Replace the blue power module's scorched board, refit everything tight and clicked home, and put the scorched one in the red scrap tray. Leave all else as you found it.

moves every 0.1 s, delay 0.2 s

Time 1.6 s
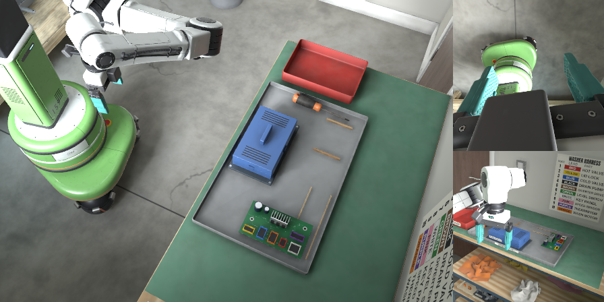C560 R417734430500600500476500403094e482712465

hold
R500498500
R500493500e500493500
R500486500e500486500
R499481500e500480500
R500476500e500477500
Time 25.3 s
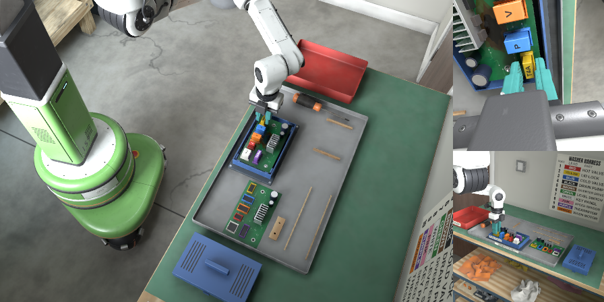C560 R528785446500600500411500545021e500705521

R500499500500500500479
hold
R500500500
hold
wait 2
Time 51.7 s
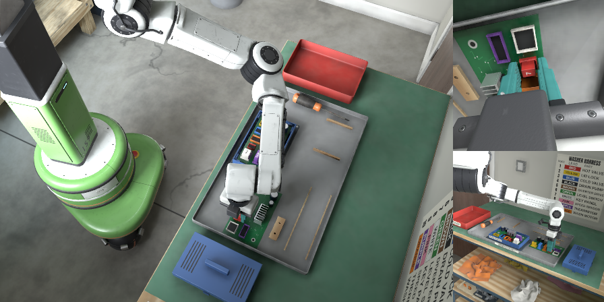C560 R506790365500600499411501545027e522717445

R503481520501500500504
R505491537
R507496551e503494551
R508499556500499501500e499494557
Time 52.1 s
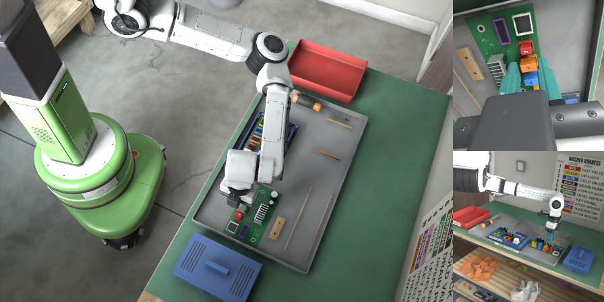C560 R506778369500600499411501545027e525711449

R508499556
R508499556
R508500555
R507501553
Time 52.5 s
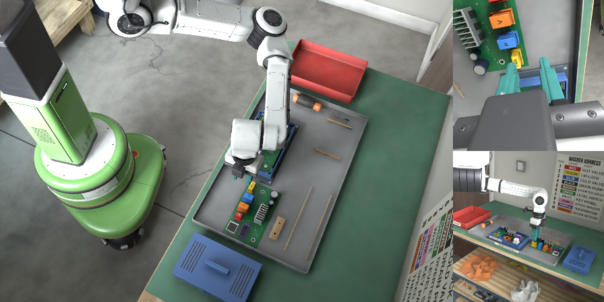C560 R510777391500600499410500544031e524709472

R505504541e487493539
R503510523
R501511508
hold
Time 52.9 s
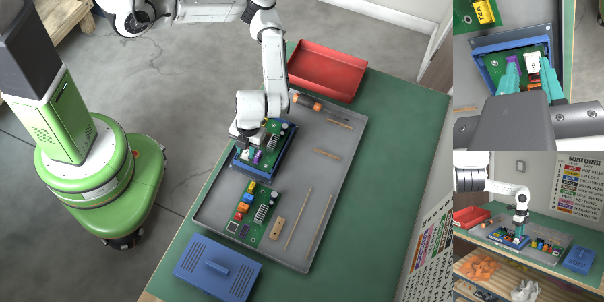C560 R513777412500600499410500544031e518707494

hold
hold
R500504500
R500509500
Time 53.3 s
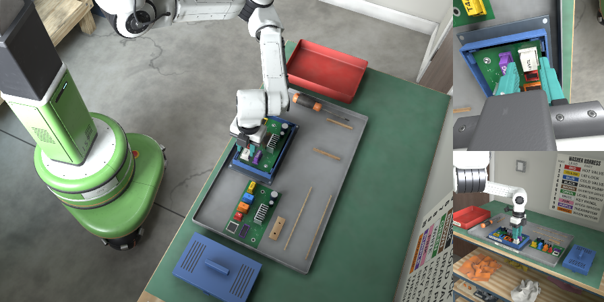C560 R513780414500600500410500544031e517707496

R500513500
R500513500
R500508500
hold
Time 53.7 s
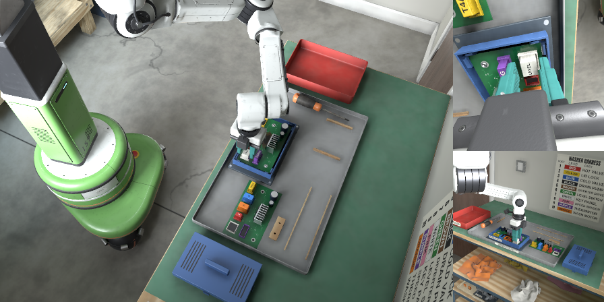C560 R513784414500600500410500544031e517709495

hold
R499500500500500500469
hold
hold
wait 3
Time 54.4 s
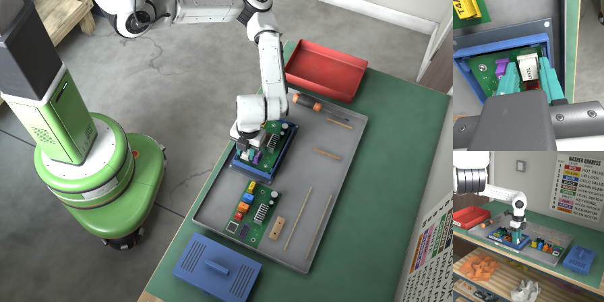C560 R513786414500600500410500544031e516711495

hold
hold
R500482499
R500467497
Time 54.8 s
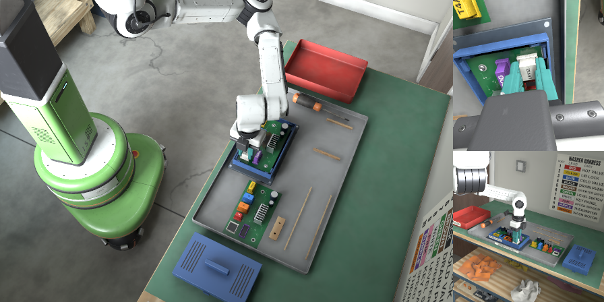C560 R513786414500600500410500544021e516711495

R499468492
R496481483
R493491468
R491497454e516503452
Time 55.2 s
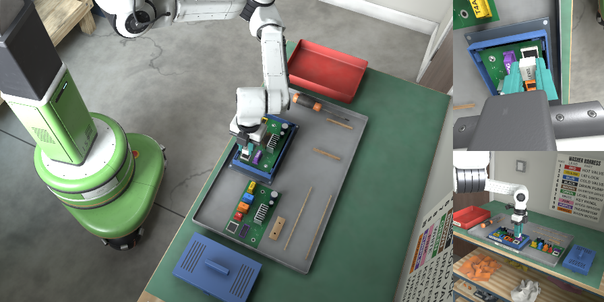C560 R512775412500600500410500544021e518706495

R489500447e515504444
R489500447e510505442
R489500447e506505444
R489499446
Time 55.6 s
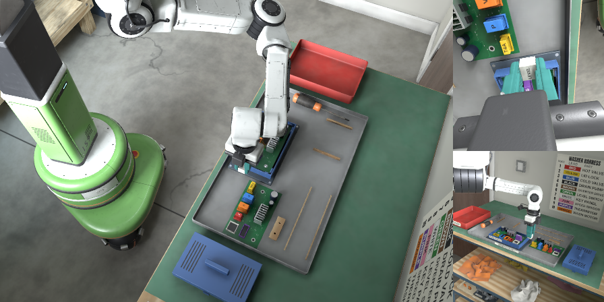C560 R509774393499600500410499544021e524707476

R489499446499501499500
R489500448
R491502456
R493506465e494501466
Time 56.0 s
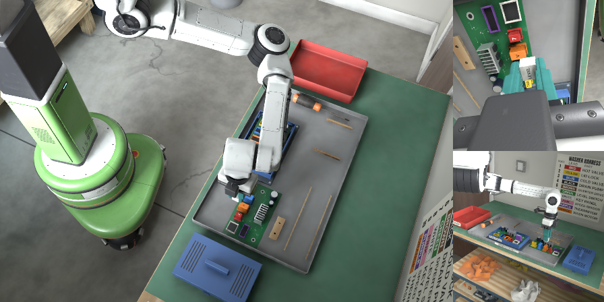C560 R504774370500600500411500545021e525709452

R496516479e494505479
R498525490e494511490
R499531497e493517497
R500529499e494515499
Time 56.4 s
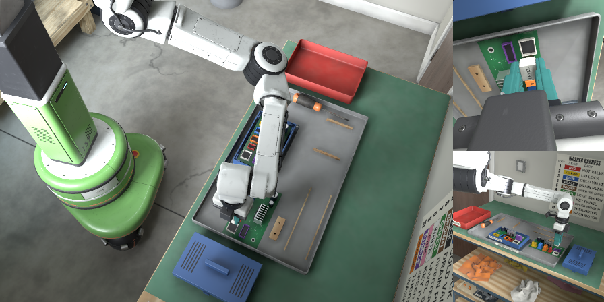C560 R501779357500600500411500545021e523710437

R499519500
hold
R500500500
hold
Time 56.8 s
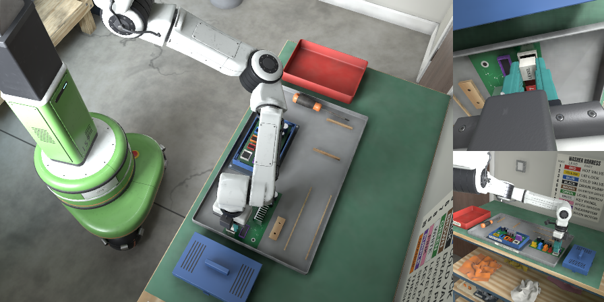C560 R501789357500600500411500545021e520716436

hold
R500500500
R500502500501500500500
R500505500
R500508500
hold
